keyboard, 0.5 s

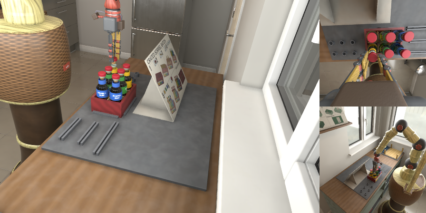R -173 425 1077, 0 100 0, -23 0 -97, 31. Base. Camera 649, 5 53 85, 100 -9 0

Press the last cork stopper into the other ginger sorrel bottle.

> f13 x31
